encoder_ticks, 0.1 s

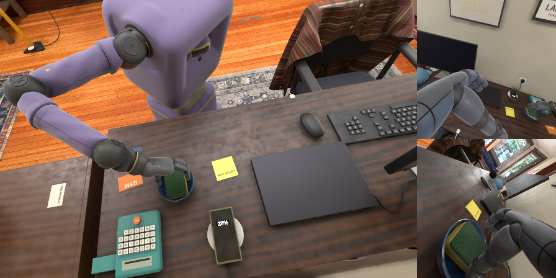R joints 57 108 -54 112 128 -34 -63, 472 -497 93, 29 -10 -95, 68 73 13, 78, tips 17 -6 105, 26 87 107, 7 87 107. L joints 112 25 -36 99 89 -90 84, 496 39 453, -20 -75 -64, -98 21 6, 83, tips 17 11 104, 26 -92 107, 7 -92 107. Torso joints 158. Camera 737 -581 713, -35 36 -87, 81 58 -9
2696,3279,1438,3321,3500,1665,1334,78,17,-6,105,26,87,107,7,87,107,3326,2337,1640,3176,3060,1026,2998,83,17,11,104,26,-92,107,7,-92,107,158

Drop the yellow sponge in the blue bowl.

2711,3311,1501,3333,3508,1604,1380,83,17,-10,105,26,91,107,7,91,107,3326,2337,1640,3176,3060,1026,2998,83,17,11,104,26,-92,107,7,-92,107,158
